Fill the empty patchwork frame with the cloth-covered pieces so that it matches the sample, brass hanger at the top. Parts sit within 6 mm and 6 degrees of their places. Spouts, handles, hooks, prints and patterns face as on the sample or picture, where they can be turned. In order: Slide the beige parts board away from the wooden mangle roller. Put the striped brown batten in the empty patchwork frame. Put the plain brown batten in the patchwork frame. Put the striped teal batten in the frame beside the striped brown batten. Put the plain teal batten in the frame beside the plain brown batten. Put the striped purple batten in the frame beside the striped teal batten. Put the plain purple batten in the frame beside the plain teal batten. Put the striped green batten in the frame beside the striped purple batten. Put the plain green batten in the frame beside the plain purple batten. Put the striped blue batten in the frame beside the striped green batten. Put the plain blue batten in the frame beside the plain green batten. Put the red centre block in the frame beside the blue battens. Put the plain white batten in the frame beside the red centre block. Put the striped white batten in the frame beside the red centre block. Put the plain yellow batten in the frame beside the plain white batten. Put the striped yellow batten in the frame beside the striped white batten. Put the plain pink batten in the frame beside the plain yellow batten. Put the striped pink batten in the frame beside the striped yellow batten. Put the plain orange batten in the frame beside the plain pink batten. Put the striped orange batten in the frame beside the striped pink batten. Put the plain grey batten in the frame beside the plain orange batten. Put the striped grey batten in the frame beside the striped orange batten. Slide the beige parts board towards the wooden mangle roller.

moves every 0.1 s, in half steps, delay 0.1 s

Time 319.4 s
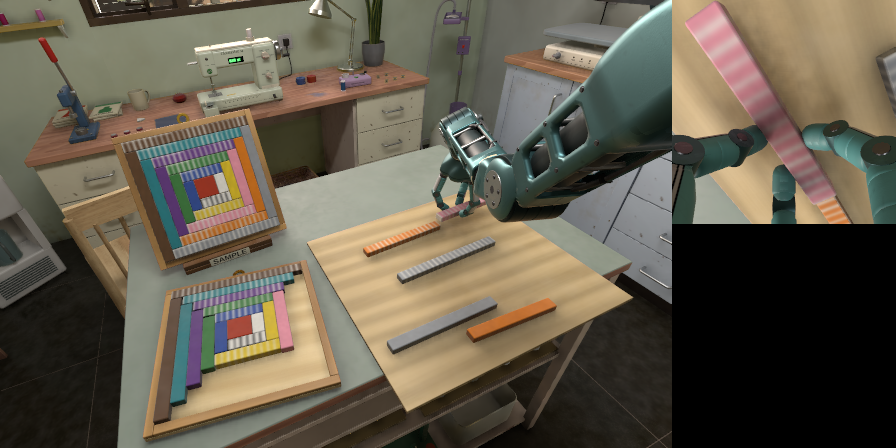C538 R563633434500600501444500417030t500477651i521512652m480511652e559569354

R414492425500512500500m505498498
R412494421498512499500m505499498
R411494423497510501500m505499498
R411496423497508501500m504499498
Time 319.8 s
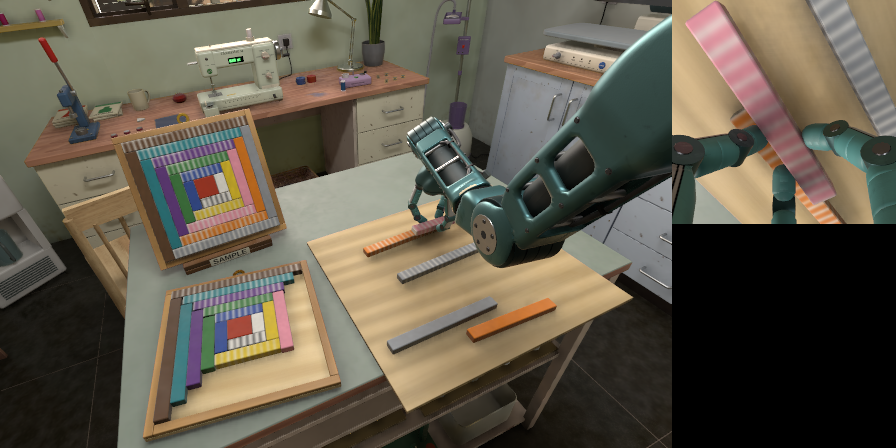C538 R546631418500600501437501422030t500477651i521512652m481511652e553576342

R411496423499508502500m504499498
R412498421500506500500m504499498
R412498421498504499500m505499499
R412498421m505499499
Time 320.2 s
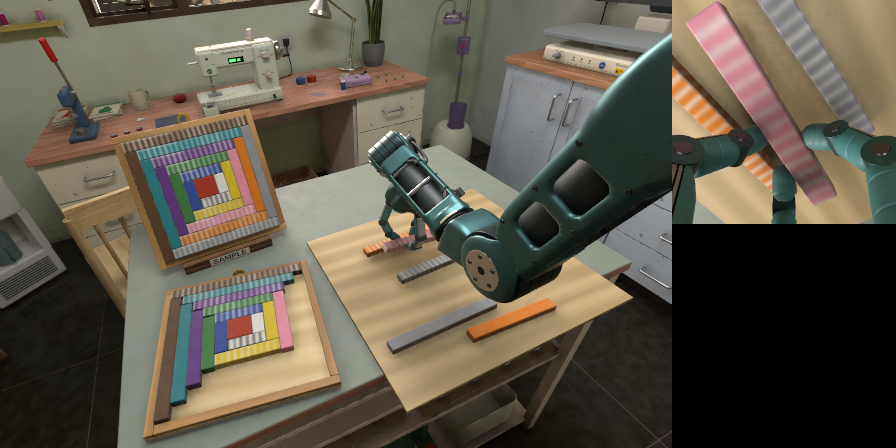C538 R528630402500600501434501425030t500477651i521512652m481511651e548580332

R411498423499502502500m505499499
R411500423m505499498
R411502423m505499498
R411500423m505500498
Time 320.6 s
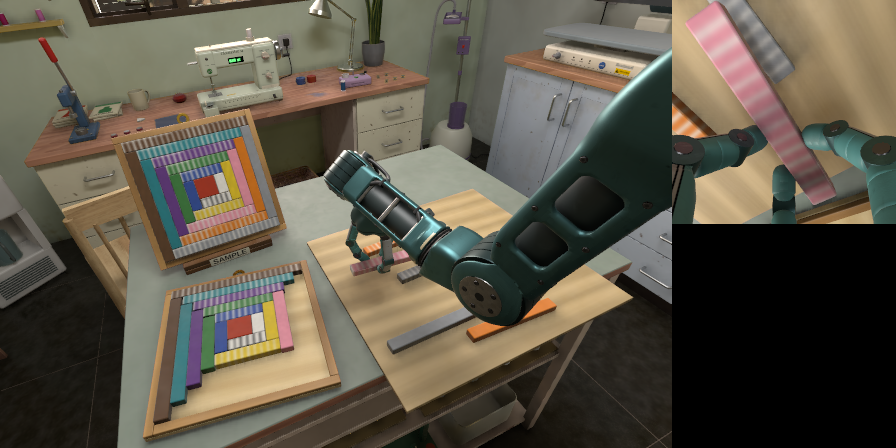C538 R508630384500600501433501426030t500477651i521512652m481511651e542581324

R412500421497498501500m504500499
R411500423m504500499
R411500423m504500499
R409500422i493496497m505500499
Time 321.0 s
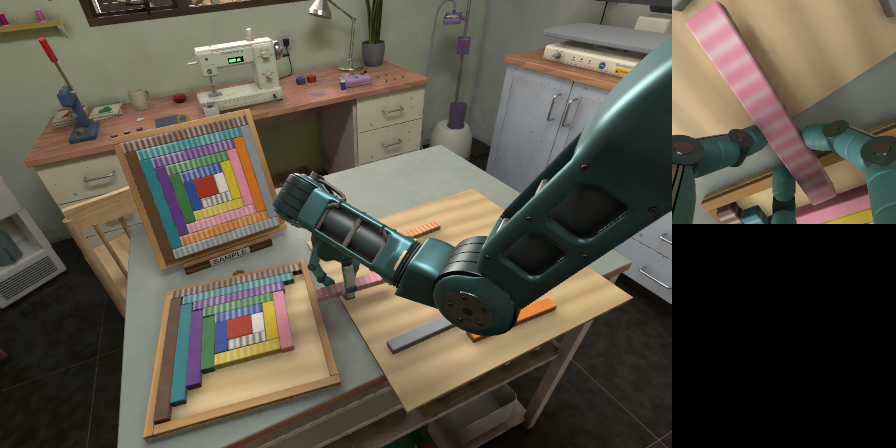C538 R489630368500600501433501426030t500477651i521512652m480511652e534579321

R412500421m505500499
R412500421m505500499
R411500423499502502500m505500498
R411500423500504500500m505500498
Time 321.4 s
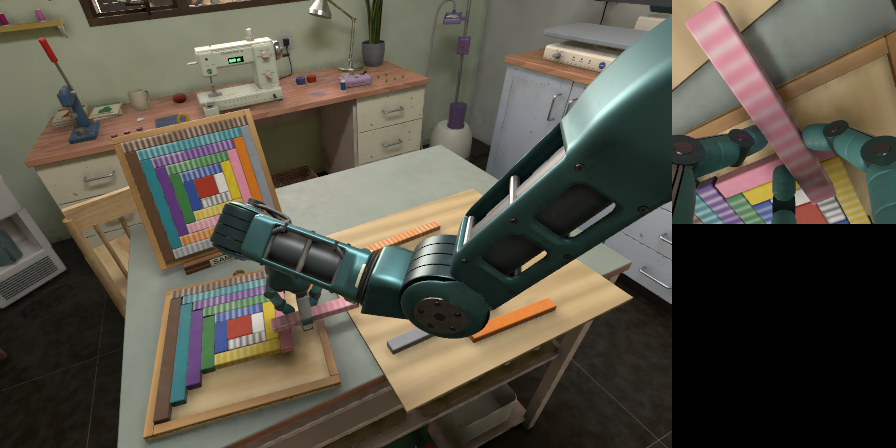C538 R473630354500600501433501426030t500477651i521512652m480511652e525576318

R413498424500504500500m505500498
R418498427497504501500m505500499
R426500436497506501500m504500499
R445500452499506502500t500502500m504500499
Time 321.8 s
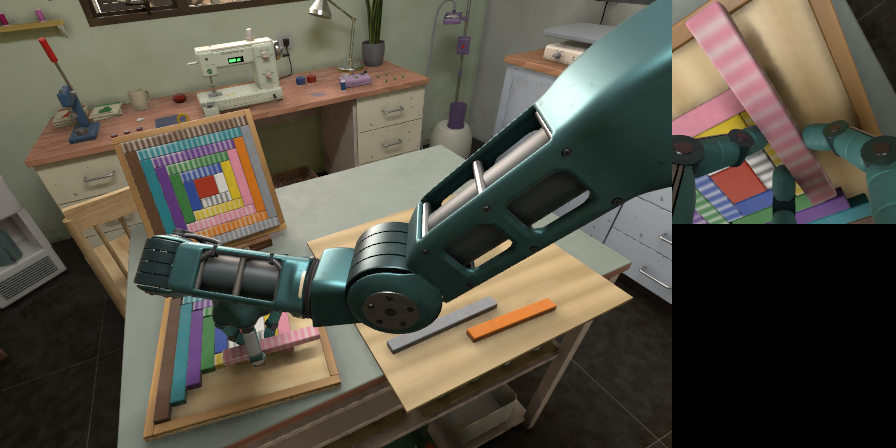C538 R454630337500600500430501428030t500477651i521512652m480511652e506565313

R462498466m505500499
R482500483m505500499
Rm505500499
R502500501m505500499
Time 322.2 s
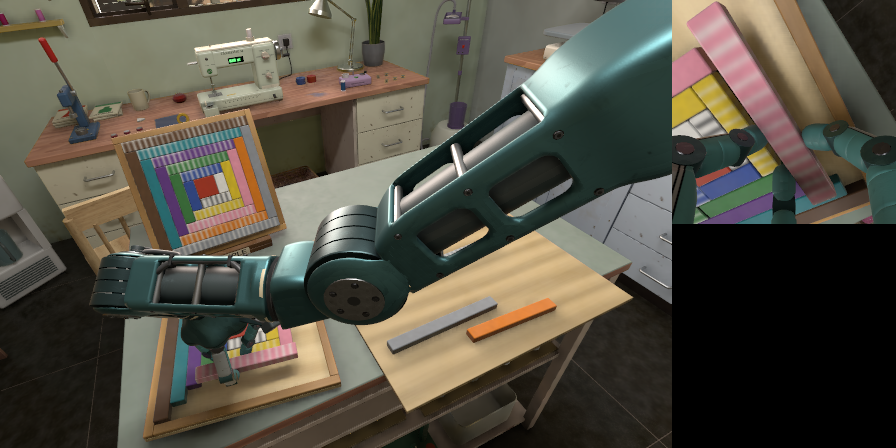C538 R449630332500600501429500429030t500477652i521512652m480511652e501560311

Rm505500499
Rm505500499
Rm505500498
R500510500m505500498
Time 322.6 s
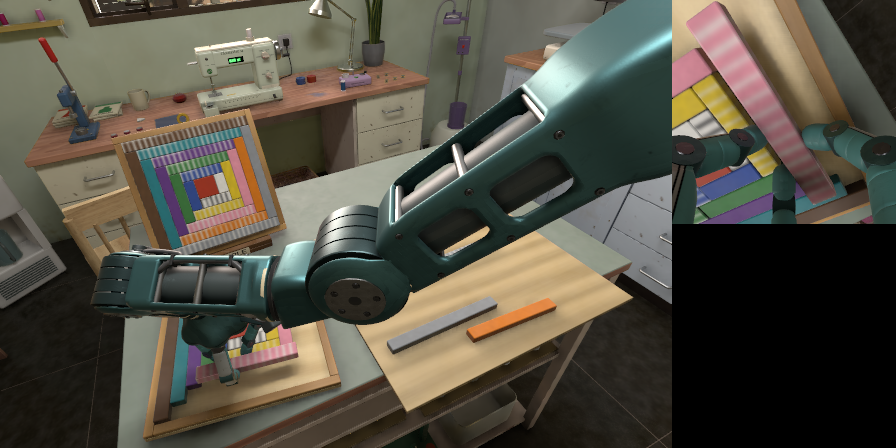C538 R449630333500600500429500429030t500477652i521512652m480511652e501561311

R499530502498502499500m505500498
R499542502m504501499
R499542502m504501499
R500532500m504500499
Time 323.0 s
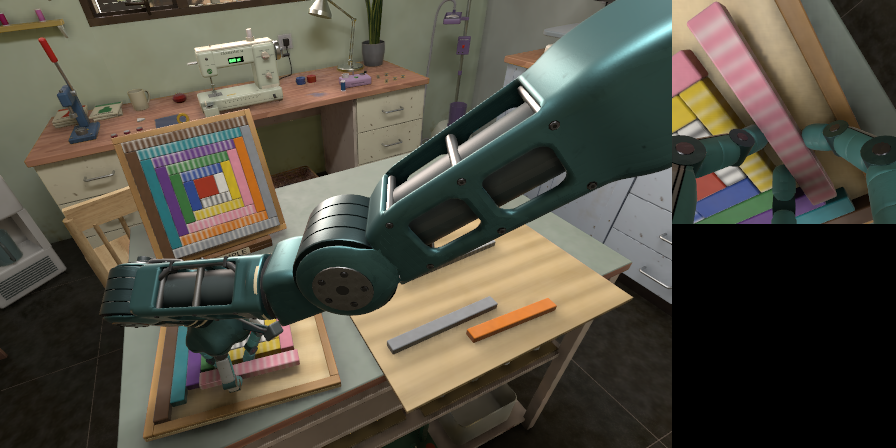C538 R449636333500600500429500430030t500477652i521512652m480511652e499558312

R498518499m504500499
R498508499t500501499i496498498m502500499
R500502500t500499500i499500500m501500500
Ri501500500m499500500
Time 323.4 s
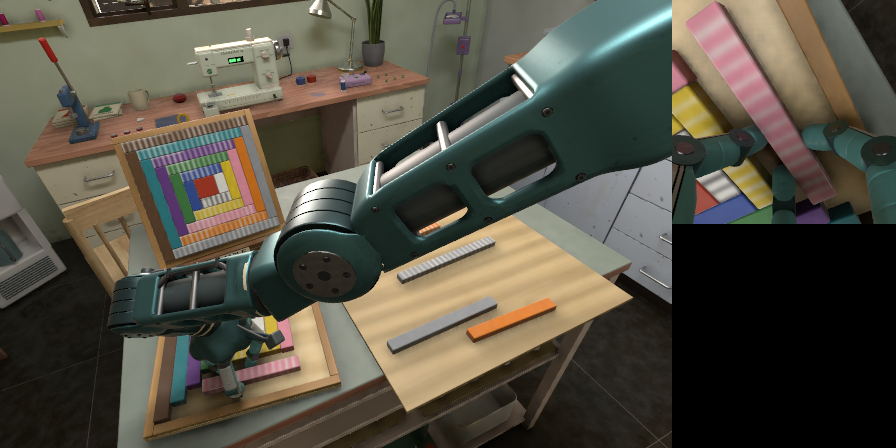C538 R449640333500600500429500430030t500477652i521512652m480512652e495554313

Rt500498500i501501500m498501500
Rt500497500i502501500m498501500
Rt500497500i502501500m497502500
Rt500497500i503502500m497502500
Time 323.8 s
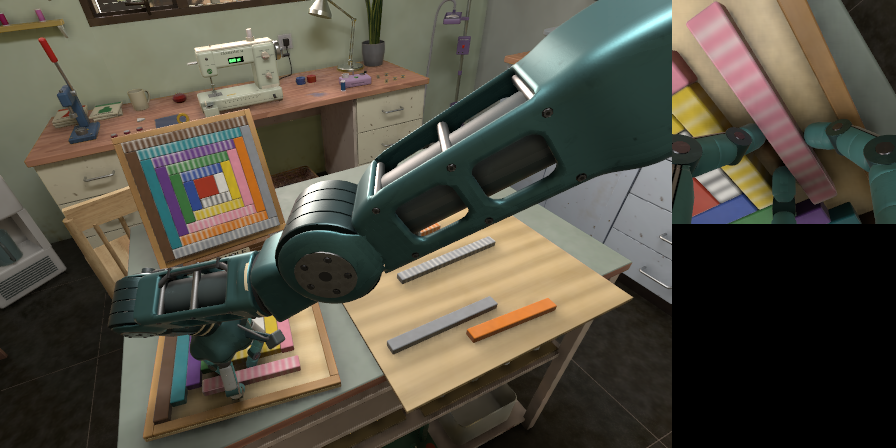C538 R449640333500600500429500430035t500474652i523514652m478512652e496554313

Rt500497500i502501500m497502500
hold
hold
R504498500506500501500m499501500
R517492503514500504500
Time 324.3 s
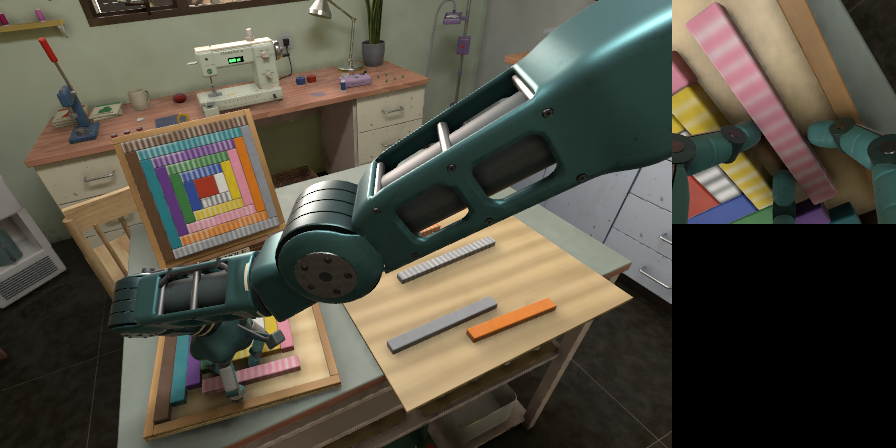C538 R449640333500600500429500430041t500471652i526515652m475514652e496554313

R529486505520500505500
R531484506520500505500t500499500
R518488506514500504500
R506496506509500501500
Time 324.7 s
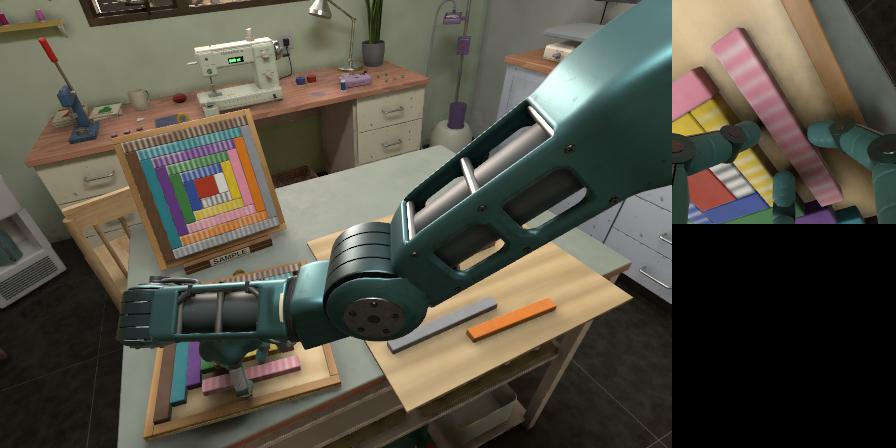C538 R453638334497599511429506430042t500471652i526515652m474515652e506565309

R498498508512500503500
R496496511516500505500
R494496518512500503500
R494496522506500501500
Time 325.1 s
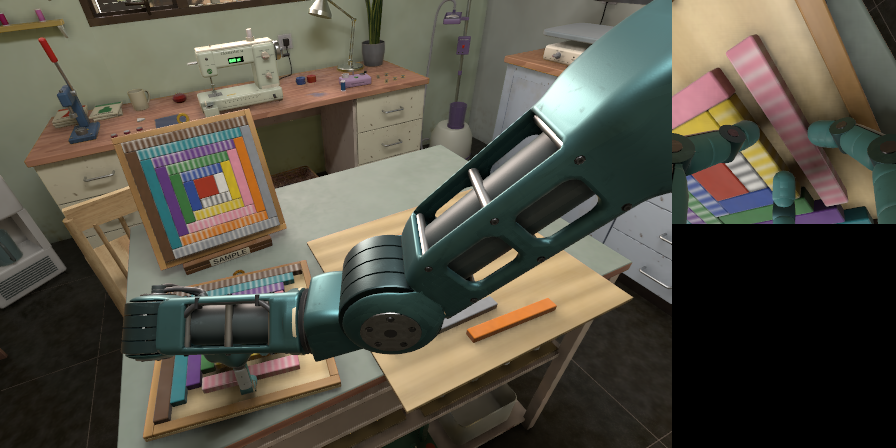C538 R454636336495598521428511431043t500470652i526515652m474515652e508567307

R494498522
R497500517
hold
hold
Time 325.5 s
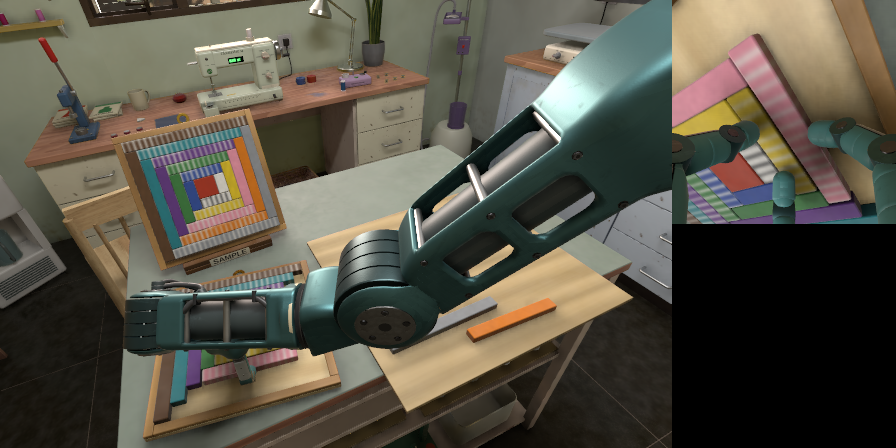C538 R453636340495597523428512431043t500470652i526515652m474515652e507566309

hold
R500500500
R500498500
R499488502e500490500
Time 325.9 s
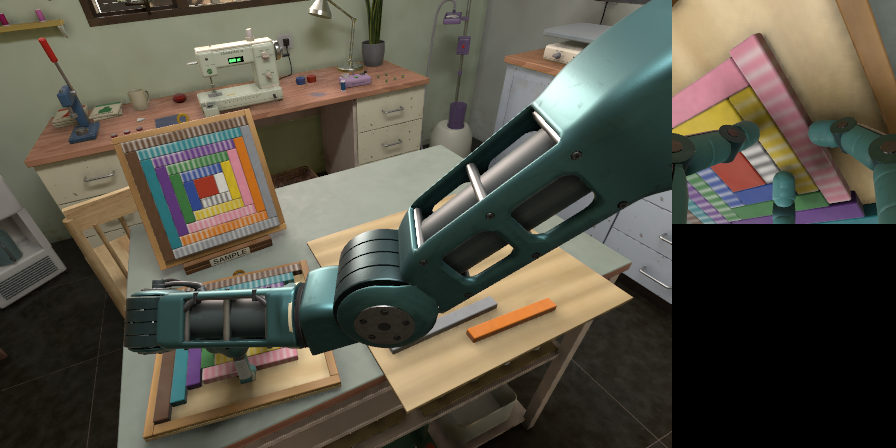C538 R453636340495597523428512431043t500470652i526515652m474515652e507566309

R500472500e500472500
R500458500e500458500
R501456498e500454500
R502466501e500462500
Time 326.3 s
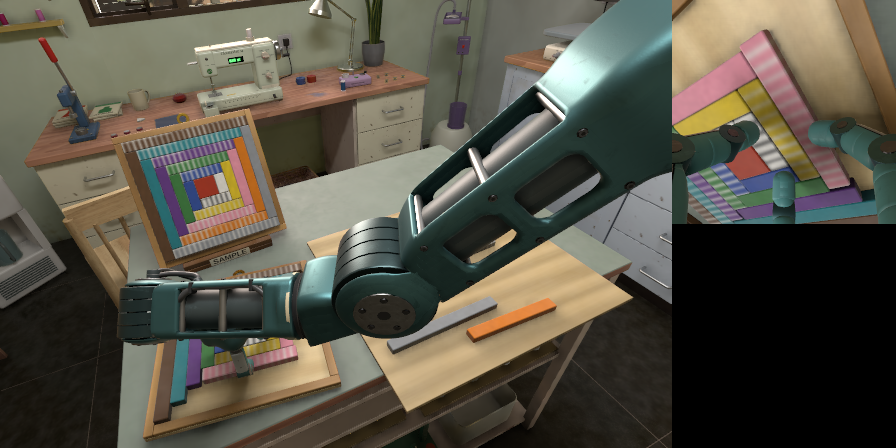C538 R453630340494597523428512431043t500470652i526515652m474515652e507559309

R500482500e500478500
hold
hold
hold
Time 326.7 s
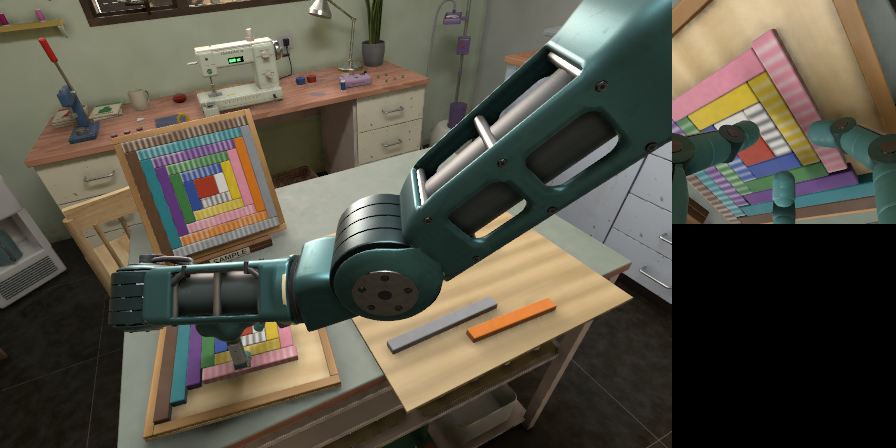C538 R453627340495597523428512431043t500470652i526515652m474515652e507556309

hold
R513498514497502501500t500501500i499499500m501500500
R525500528496506500500i497498499m502499499
R544502548493510500500t500504499i494496498m506497498
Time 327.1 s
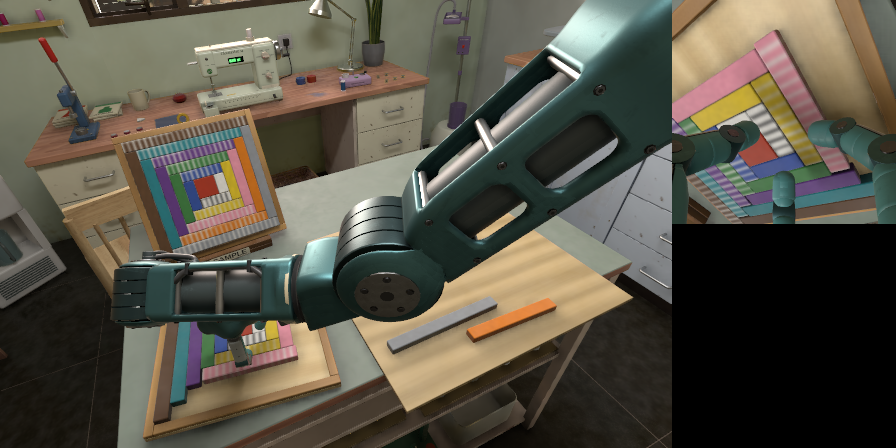C538 R455626343495598521427511432041t500471652i525514652m475515652e509558310

R559500562491512499500t500501500i499499500m501500500
R576500572490516501500t500503499i496498499m504498499
R586500575490518501500t500499501i503502502m498501502
R595502571488520500500i502501501m498501501
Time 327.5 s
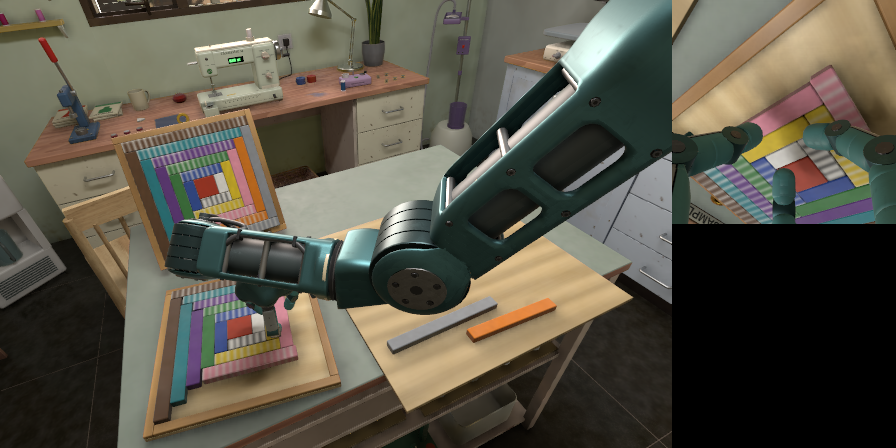C538 R467626354496599516421506439035t500473651i522512651m478513651e517563315

R598502566489520498500
R602502559491520499500
R605502554494520499500
R609500547494520499500
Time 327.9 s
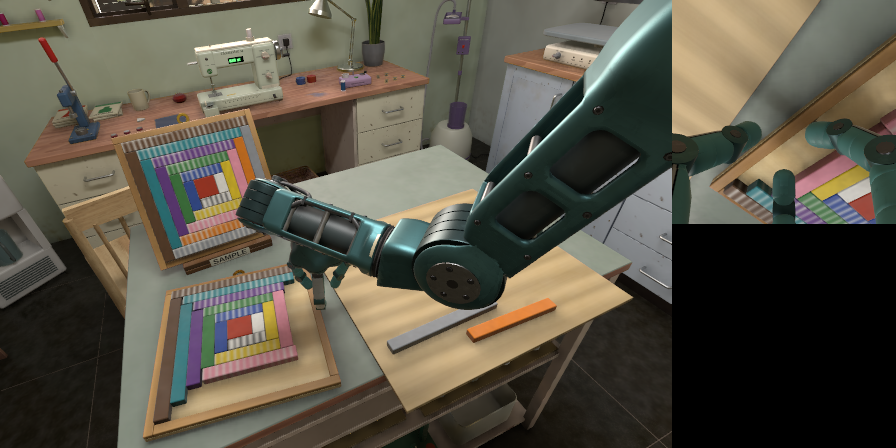C538 R487627367497600509413502450039t500472653i524514652m476514652e529568321

R611500539494520499500
R614502531494522499500
R616502523494522499500
R617502513497524498500
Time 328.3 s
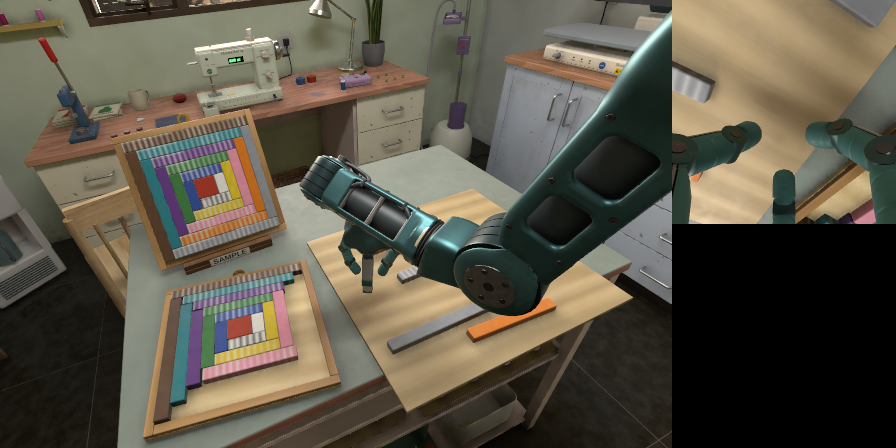C538 R510627375498600504407500463039t500472653i524514652m476514652e541572321

R618502504497524498500
R617502494497524498500
R616502487498524499500
R614502476498526499500
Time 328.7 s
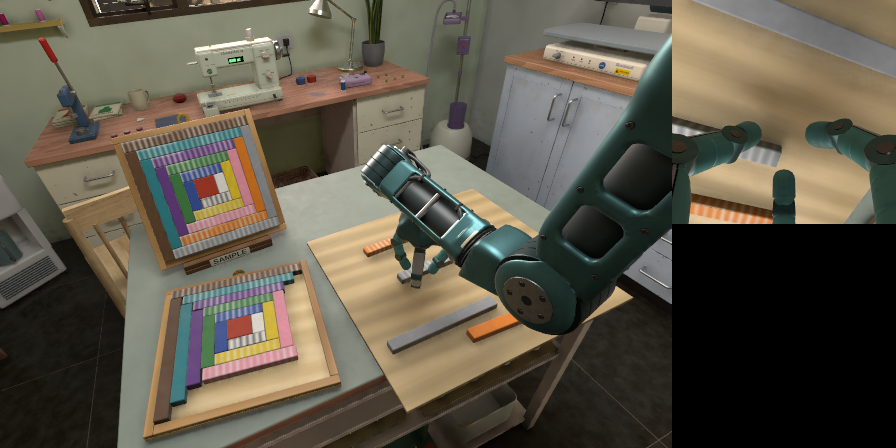C538 R534628375499600501402499479039t500472653i524514652m476514652e552575317

R612502466499526497500
R608502454499528497500
R604502445499528497500
R590502441498526499500
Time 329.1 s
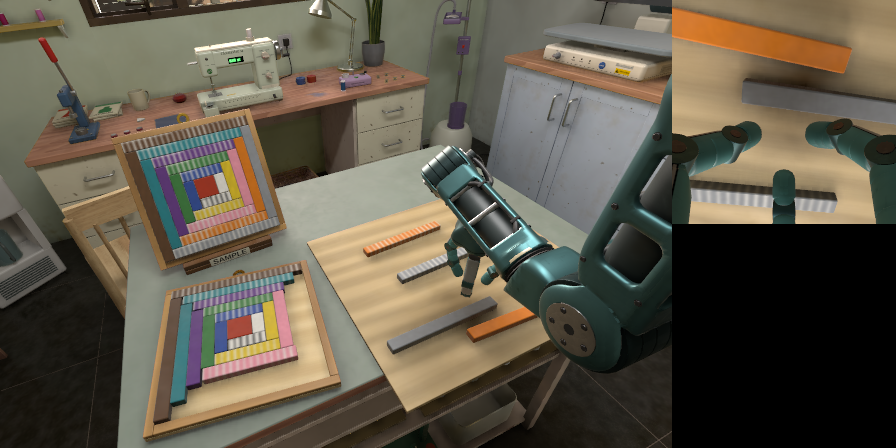C538 R559628366499600500400499501039t500472653i524514652m476514652e562576303

R575502439498524499500
R552502450501520498500
R535500465501514498500
R517500482
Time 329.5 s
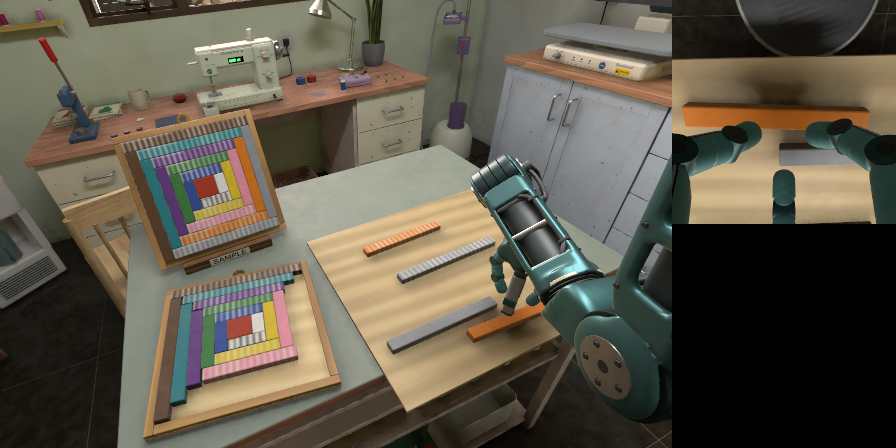C538 R571628356499600500401499515039t500472653i524514652m476514652e563576293

hold
hold
hold
hold
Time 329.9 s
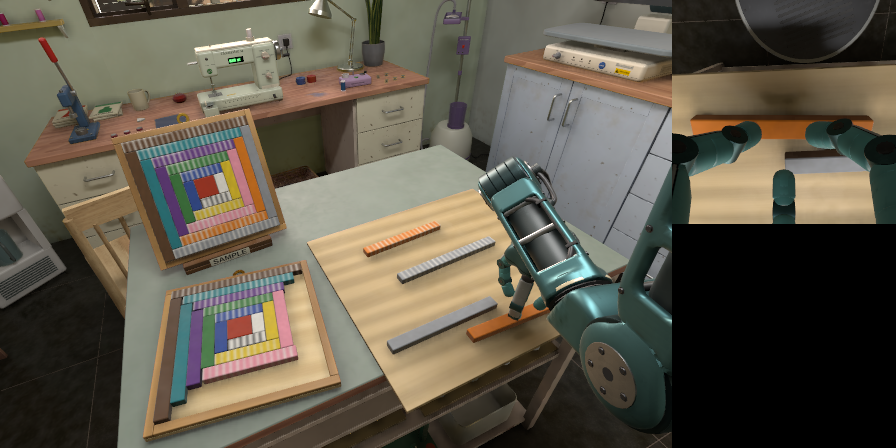C538 R572628355500600500401500516039t500472653i524514652m476514652e563576292

R500522500498504499500
R502546501498506499500
R502556501
R500550500
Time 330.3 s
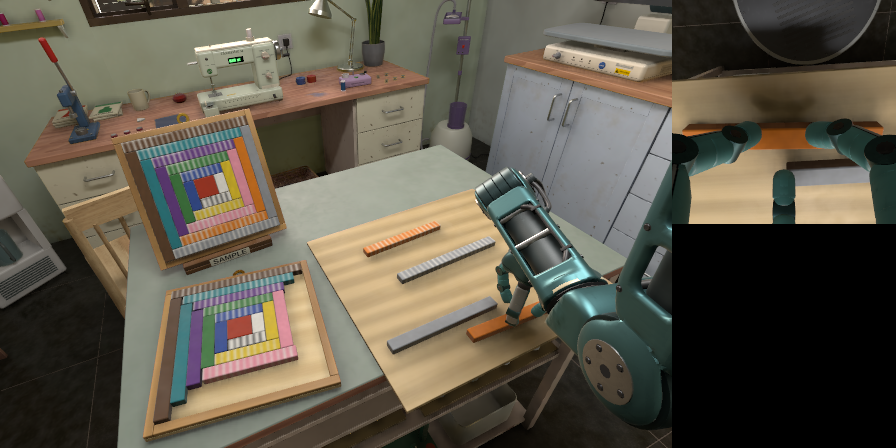C538 R573634355500600499402500518039t500472653i524514652m476514652e563576293

R500536500
R500522500
R500510500
hold
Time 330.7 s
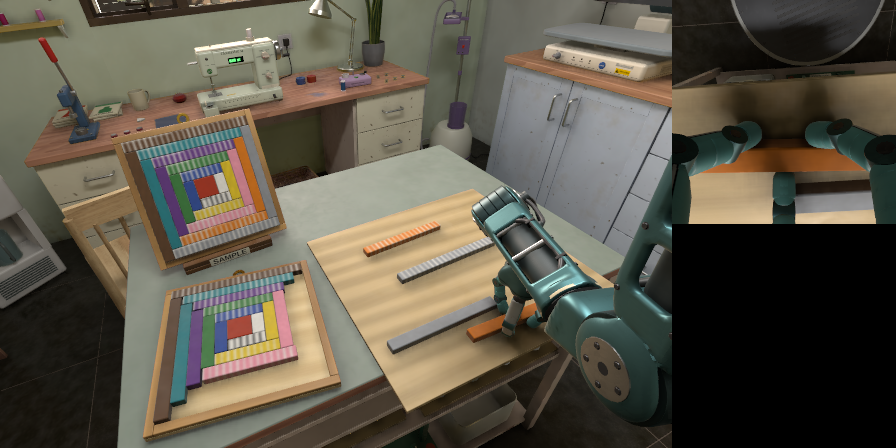C538 R573641355500600499402500518039t500472653i524514652m476514652e563576293

hold
Rt500503500i498499500m502499500
Rt500505500i496498500m504498500
Rt500505500
Rt500505500i496497500m504498500
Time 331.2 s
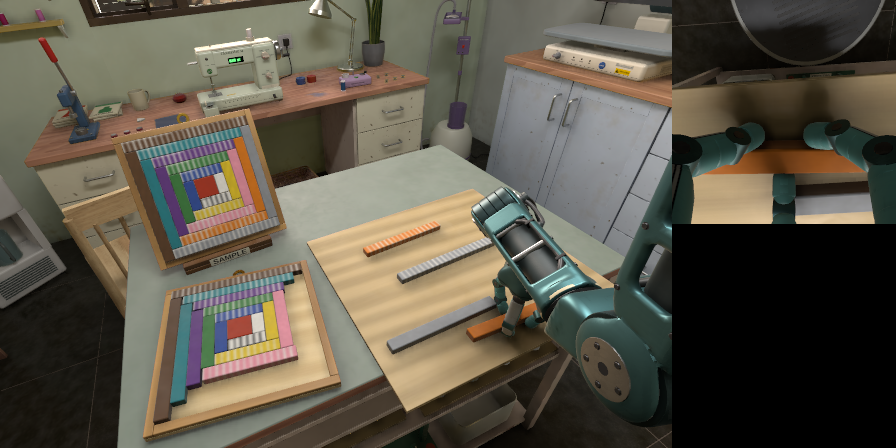C538 R572641355500600499402500518034t500475653i522513653m478513652e563576293

Rt500501499i498499499m501499499
Rt500504498i494497497m506497497
Rt500504498i494497497m507496497
hold
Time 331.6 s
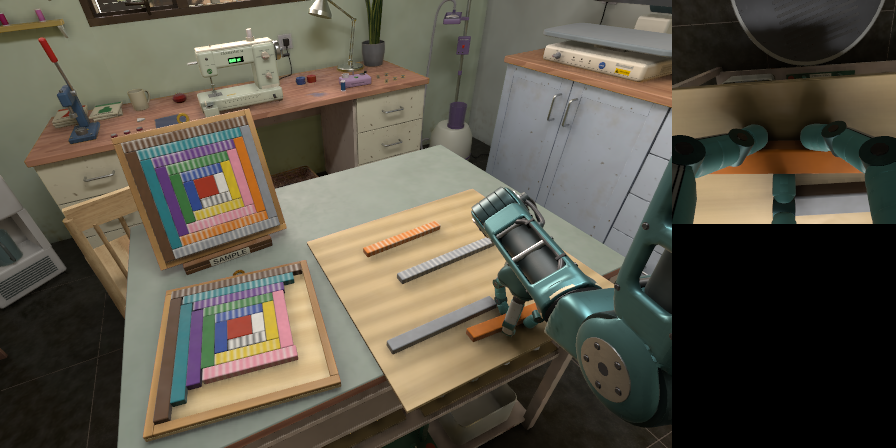C538 R572641355500600499402500518030t500477652i520511652m478512652e563576293

Rt500504499
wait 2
R500472500
R498448499
R486454501501492498500
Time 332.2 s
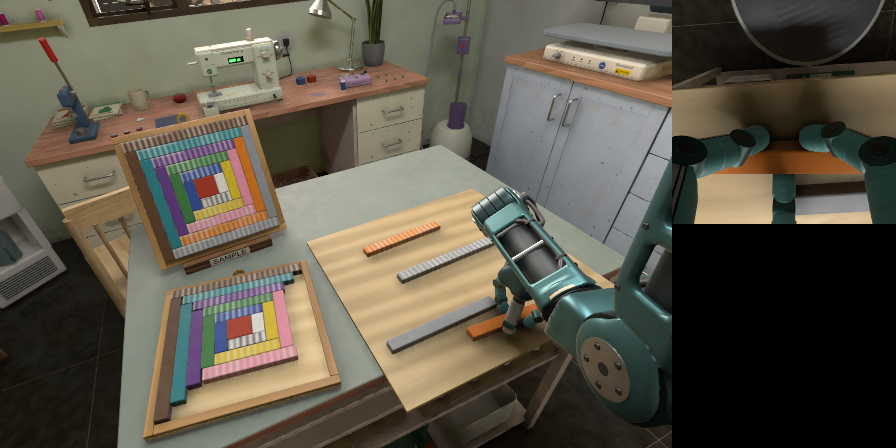C538 R572639355500600499402500518029t500478652i519511652m478512652e563576293

R471478502500482500500
R449488505500466500500
R430488508500456500500
R413488510500446500500
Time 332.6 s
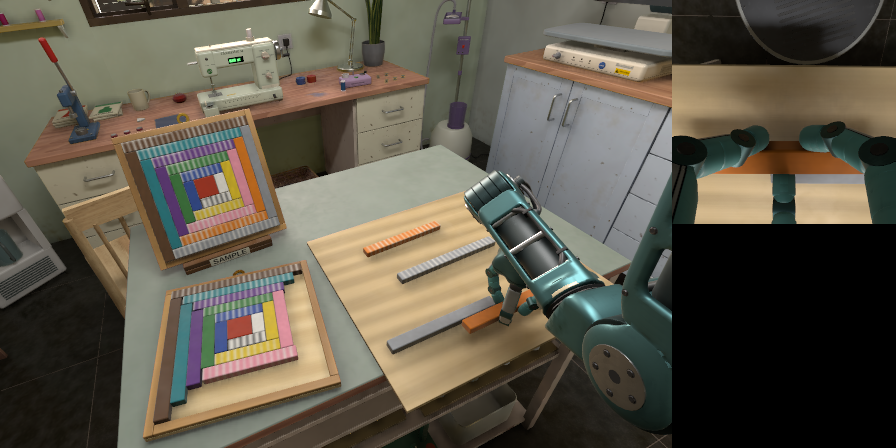C538 R567633355501600500400501506029t500478652i519511652m478512652e564576292

R403490511499440502500
R395494509499436502500
R390496510499436502500i495499499
R385496512499438502500
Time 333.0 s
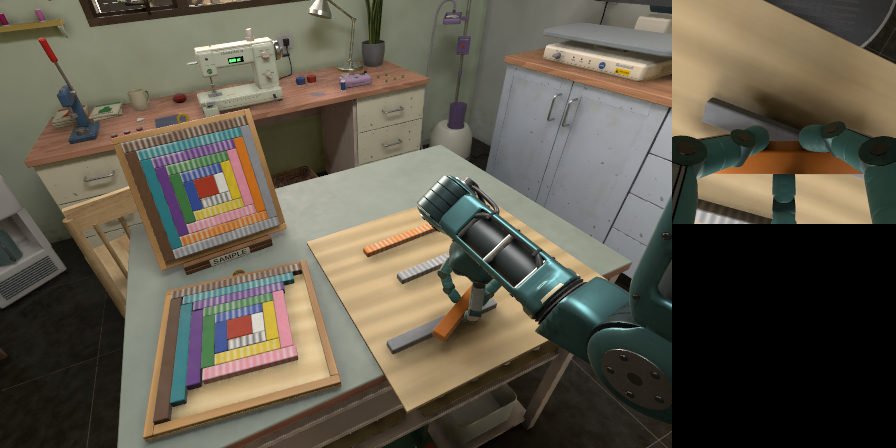C538 R548631357501600500406501466029t500478652i519511652m478512652e567576296

R384498513499442502500i495499499
R382498512499446502500i495499499
R380500511498448503500i495499498m507495497
R380500511500454504500i495499498
